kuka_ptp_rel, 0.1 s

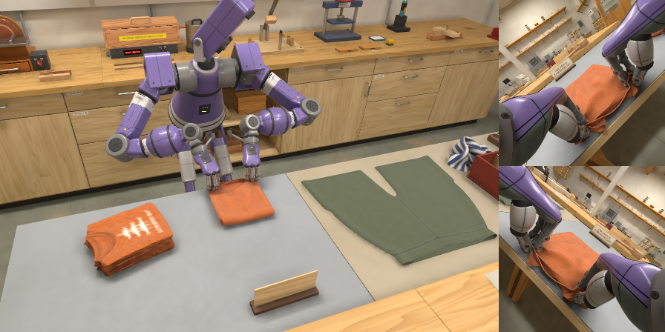R joints 67 41 -61 135 13 -85 59, 445 -66 821, 15 4 -99, 96 23 16, 0, tips 15 37 125, 22 52 126, 5 53 126, -12 47 122. L joints 83 47 -79 136 16 -81 73, 444 74 821, 16 -4 -99, -96 22 -16, 0, tips 16 -37 125, 22 -51 126, 3 -47 125, -13 -47 122. Torso joints 361. Base. Camera 1527 -324 1721, -76 28 -58, 33 94 2

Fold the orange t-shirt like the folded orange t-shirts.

R: PTP_REL {A1 0.62, A2 -0.09, A3 0.46, A4 0.26, A5 0.87, A6 -0.64, A7 -0.21}
R: GRIP(0.0)
L: PTP_REL {A1 1.58, A2 0.25, A3 -0.62, A4 0.38, A5 1.07, A6 -0.21, A7 0.50}
